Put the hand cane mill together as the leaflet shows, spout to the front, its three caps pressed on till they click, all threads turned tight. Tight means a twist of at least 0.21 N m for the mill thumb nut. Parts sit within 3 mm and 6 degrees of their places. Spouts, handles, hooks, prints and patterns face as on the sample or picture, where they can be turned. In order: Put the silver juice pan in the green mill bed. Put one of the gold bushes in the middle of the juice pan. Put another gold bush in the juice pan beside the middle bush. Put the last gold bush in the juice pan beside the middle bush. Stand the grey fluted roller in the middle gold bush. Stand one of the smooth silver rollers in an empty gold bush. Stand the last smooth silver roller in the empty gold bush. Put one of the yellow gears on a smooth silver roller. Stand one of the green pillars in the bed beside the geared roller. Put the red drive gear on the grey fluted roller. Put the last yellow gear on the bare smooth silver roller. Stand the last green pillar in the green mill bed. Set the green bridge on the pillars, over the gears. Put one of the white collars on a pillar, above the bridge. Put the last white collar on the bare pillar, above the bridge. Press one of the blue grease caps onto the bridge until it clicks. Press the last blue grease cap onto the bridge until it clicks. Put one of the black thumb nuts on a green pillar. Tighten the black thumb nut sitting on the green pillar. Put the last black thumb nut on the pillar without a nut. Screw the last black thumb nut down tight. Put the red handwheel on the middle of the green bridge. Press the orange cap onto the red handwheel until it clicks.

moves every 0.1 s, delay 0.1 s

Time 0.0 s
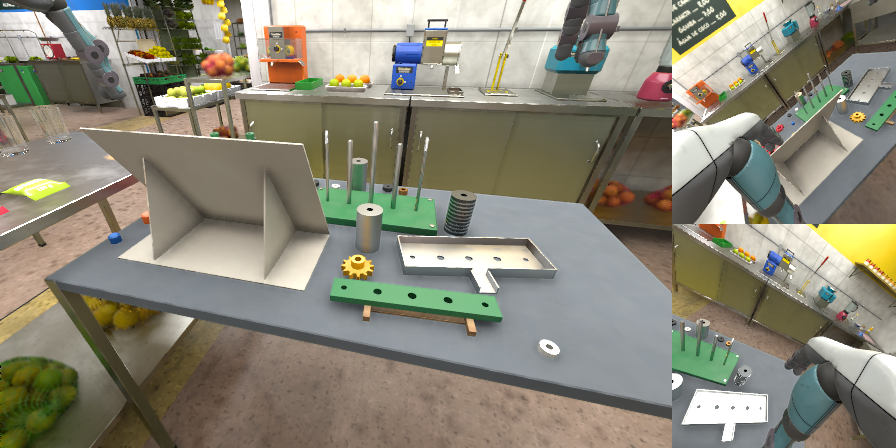C532 R576503355500600500546500589119t521486652i530630654m506630655e630496249 L413516348500600499455499411119t521514652i530370654m506370654e334539279 E527532

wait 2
B501497501
B502494501
B503492502
B504490502
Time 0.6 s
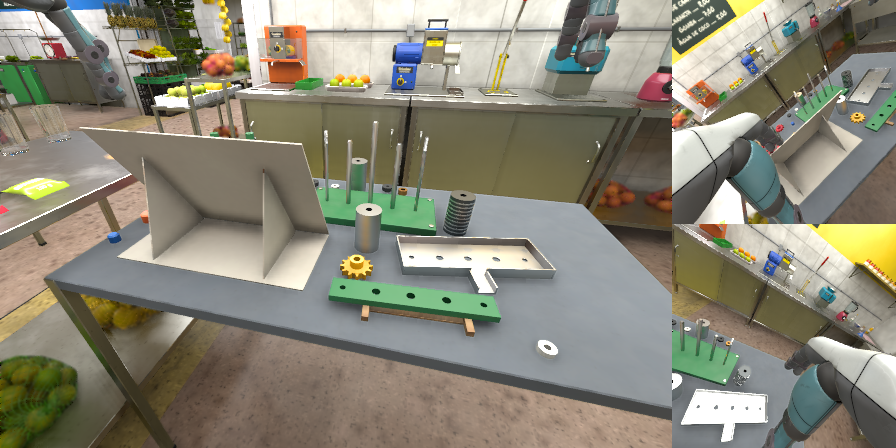C532 R576503355500600500546500589119t521486652i530630654m506630655e630496249 L413516348500600499455499411119t521514652i530370654m506370654e334540279 E527532

B504487503
B505484503
B506482504
B507480504
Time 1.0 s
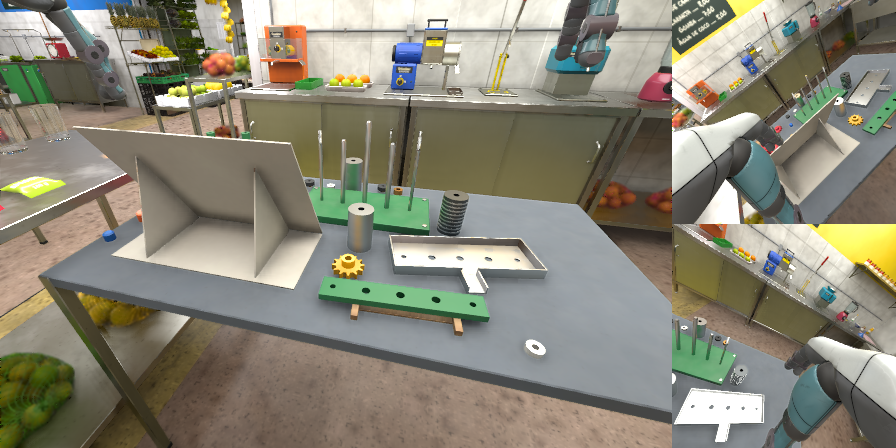C532 R576503355500600500546500589119t521486652i530630654m506630655e630496249 L413516348500600499455499411119t521514652i530370654m506370654e334540279 E527532

B508478505
B509475505
B509473506
B510472506
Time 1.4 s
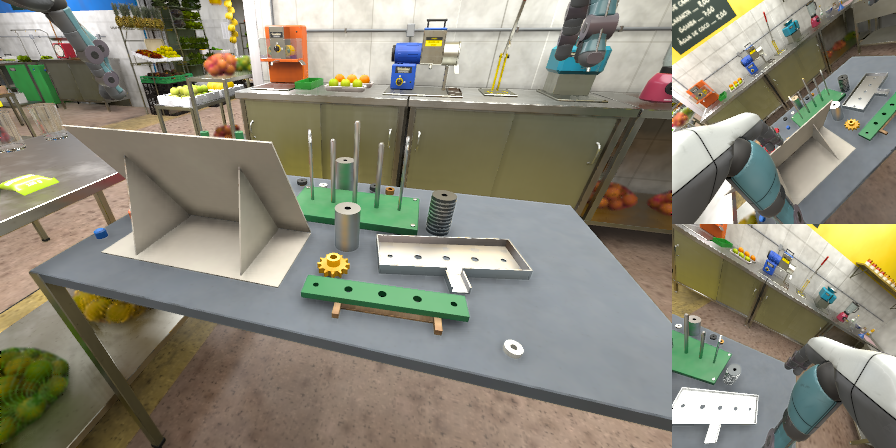C532 R576503355500600500546500589119t521486652i530630654m506630655e630496249 L413516348500600499455499411119t521514652i530370654m506370654e334539278 E527532

B510470507
B511468507
B512466507
B512465508
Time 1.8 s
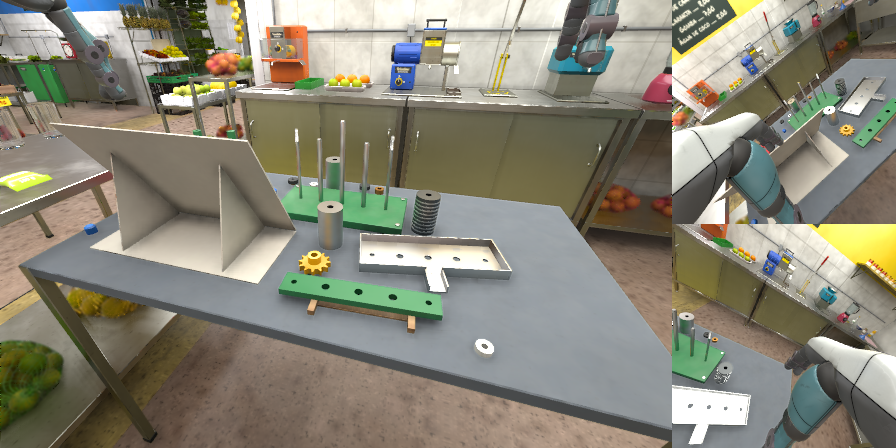C532 R576503355500600500546500589119t521486652i530630654m506630655e630496249 L413516348500600499455499411119t521514652i530370654m506370654e334540279 E527532

B512464508
B513463508
B514462508
B514461509
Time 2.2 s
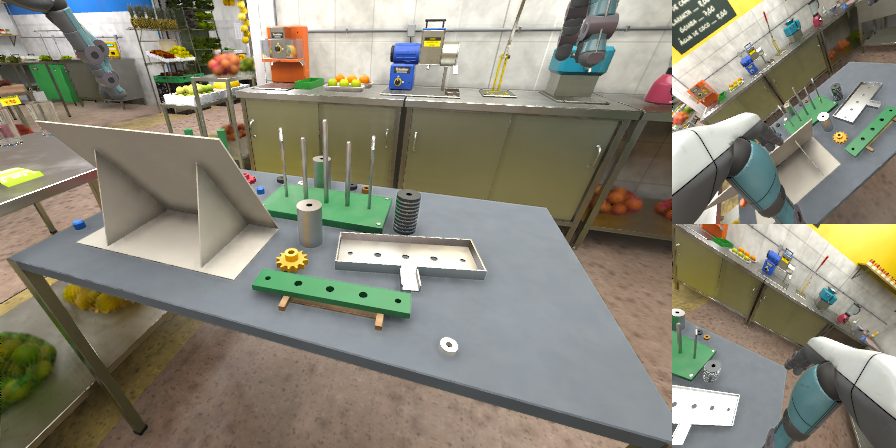C532 R576503355500600500546500589119t521486652i530630654m506630655e630496249 L413516348500600499455499411119t521514652i530370654m506370654e334540279 E527532

B513461509
B513461508
B514460508
B514460509
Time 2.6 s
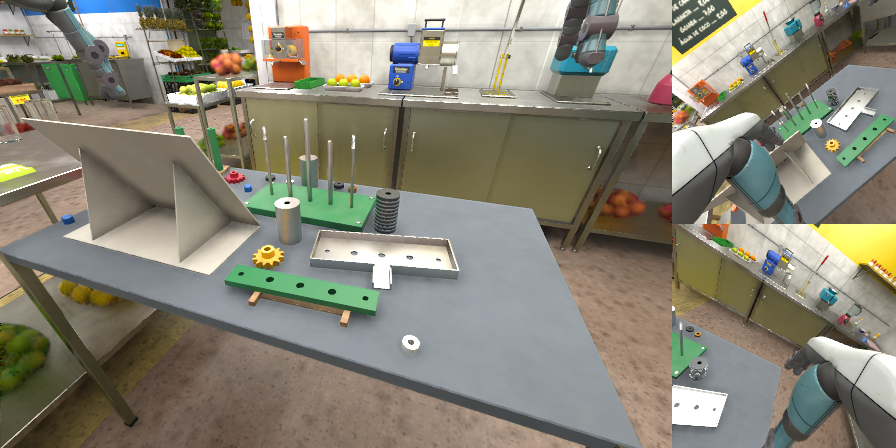C532 R576503355500600500546500589119t521486652i530630654m506630655e630496249 L413516348500600499455499411119t521514652i530370654m506370654e334540279 E527532

B514460509
B514460509
B514461508
B513462508
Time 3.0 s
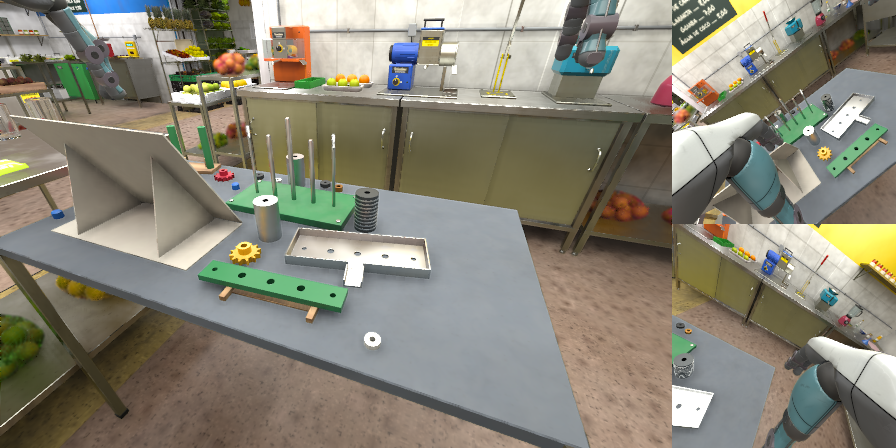C532 R576503355500600500546500589119t521486652i530630654m506630655e630496249 L413516348500600499455499411119t521514652i530370654m506370654e334540279 E527532

B513462508
B513463508
B513464508
B512466508
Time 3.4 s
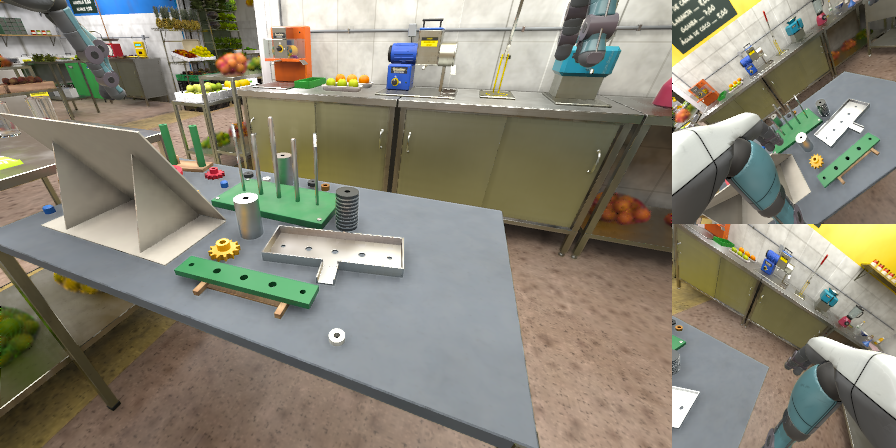C532 R576503355500600500546500589119t521486652i530630654m506630655e630496249 L413516348500600499455499411119t521514652i530370654m506370654e334540279 E527532

B511467507
B511469507
B510471507
B509472506
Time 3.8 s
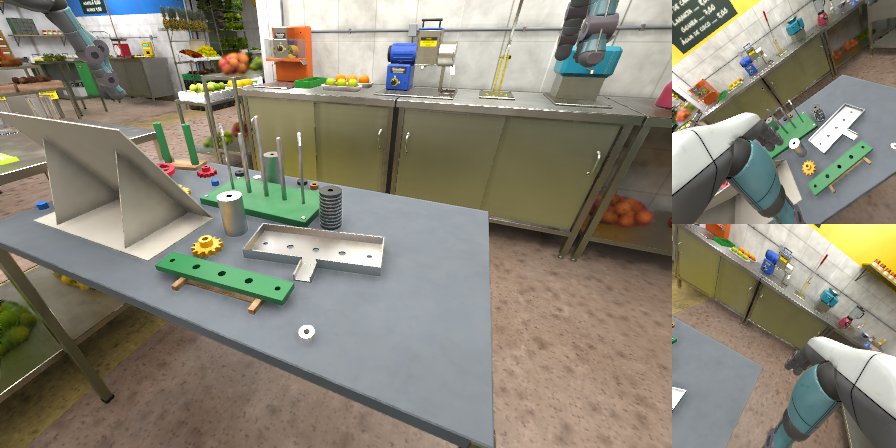C532 R576503355500600500546500589119t521486652i530630654m506630655e630496249 L413516348500600499455499411119t521514652i530370654m506370654e334539279 E527532

B509474505
B509476505
B508479505
B506481504
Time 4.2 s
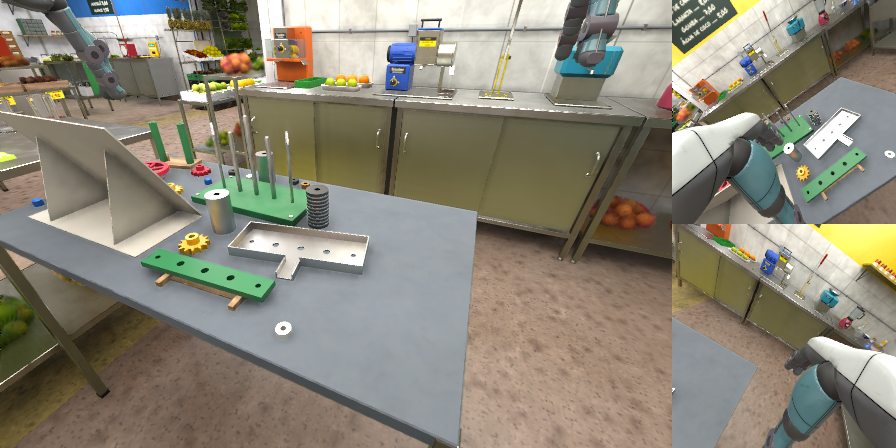C532 R576503355500600500546500589119t521486652i530630654m506630655e630496249 L413516348499600499455499411119t521514652i530370654m506370654e333539279 E527532

B505483504
B505485503
B504488503
B503491502
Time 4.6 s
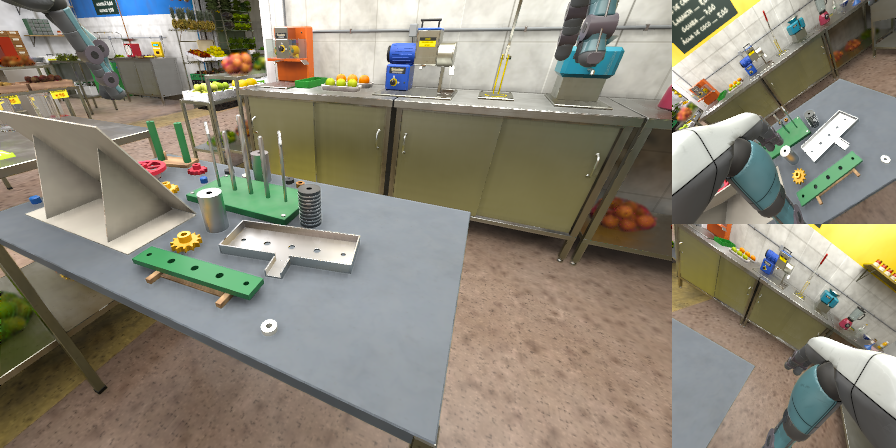C532 R576503355500600500546500589119t521486652i530630654m506630655e630496249 L413516348499600499455499411119t521514652i530370654m506370654e334540279 E527532

B503493501
hold
B500499501
hold
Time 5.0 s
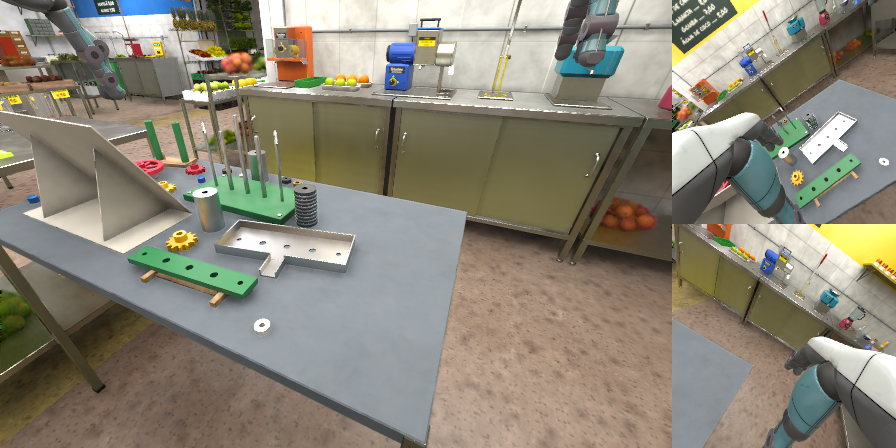C532 R576503355500600500546500589119t521486652i530630654m506630655e630496249 L413516348499600499455499411119t521514652i530370654m506370654e334539279 E527532

hold
hold
hold
R496506503t500501501i500499501m500498500 L504507505t500499500i500501500m500502500
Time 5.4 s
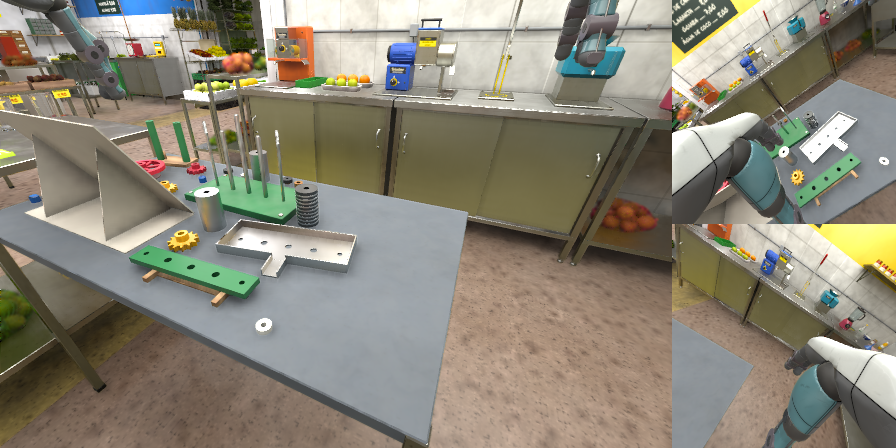C532 R576503355500600500546500589119t521486652i530630654m506630655e630496249 L413516348500600499455499411119t521514652i530370654m506370654e334539279 E527532

R490513506499499501500t500505501i500495501m500495500 L506514512499499500500t500495501i500505501m500505500
R482523511499498501500t500508501i500492501m500492500 L510525521498498500500t500492501i500508501m500508500
R476530515499498501500t500511501i500491500m500490500 L515533528498497500500t500490501i500510501m500510500
R473536517498497501500t500512501i500495499m500489500e491512519 L517538531498497501500t500489500i500510500m500511500
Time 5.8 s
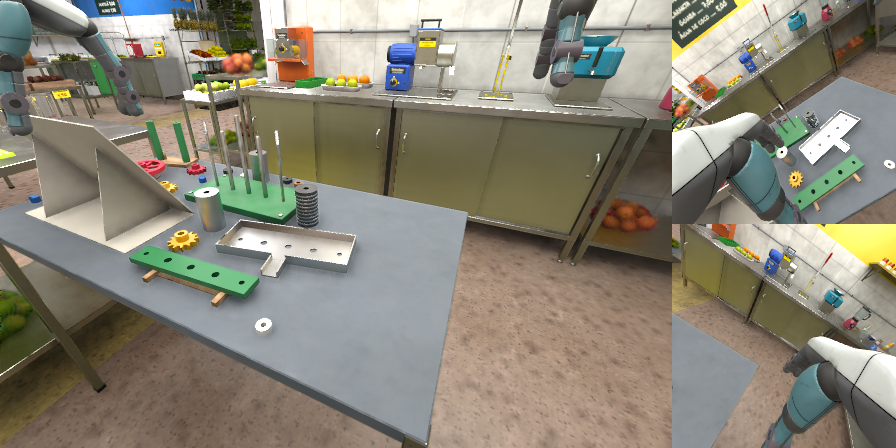C532 R569512359499600499544501590107t521493653i530619657m506622654e628500254 L418526356500600497457497410107t522506653i530379655m506378654e334540280 E527532

R471537517498497502500i500497498m500489500e490513520 L518540532498497501500t500489500i500510500m500511500
R470538516498497502500i500496499m500489500e490515520 L518541532498496500500t500489500i500510500m500511500
R470538516499497502500t500501498i500493499m500489500e488516522 L518541532498496500500t500489500i500510500m500511500
R470539517499497502500t500504499i500491500m500489500e488517521 L518541533498497500500t500489500i500511500m500511500
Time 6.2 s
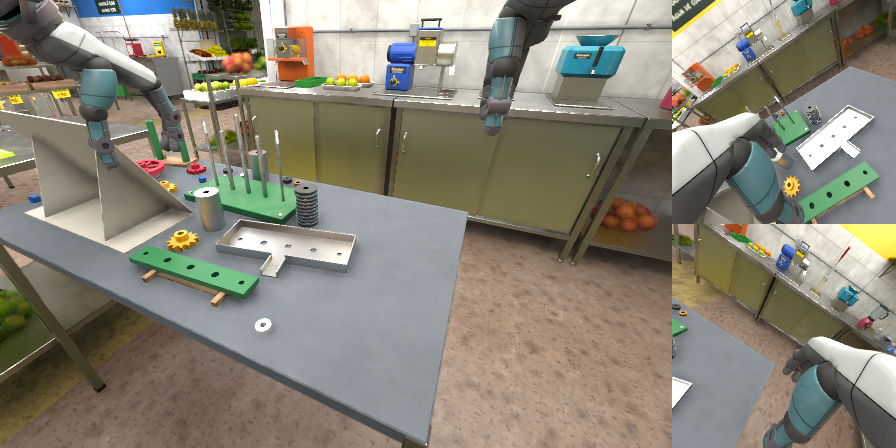C532 R556529366497600496539505592088t521503654i530613655m506608654e623506263 L425543370499600492462492408080t522492653i530392655m506392654e337539286 E527532

R470538518499497501500t500508500i500490500m500489500 L519541534498497500500t500489500i500511500m500511500
R470539518498497501500t500510500i500489500m500489500 L519542533498496500500t500490500i500511500m500511500
R470538517498497502500t500511500i500489500m500488500 L518541533499496500500t500491500i500511500m500512500
R470538517499497502500t500510500i500489500m500488500e484518520 L518541533499497500500t500491500i500511500m500512500e506502510
